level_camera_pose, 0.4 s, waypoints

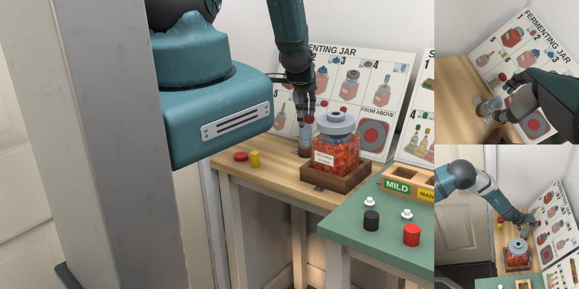R 191 518 1221, 1 100 1, 42 -1 91, 52, tips 15 13 124, 24 81 125, 6 81 126. Base. Camera 635, -4 43 90, 99 10 0
R548630555501600501542499591052t500500500i500500500m500500500 B500500500

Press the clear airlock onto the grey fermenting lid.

R548638555501600501542499591038t500507500i500492500m500491499
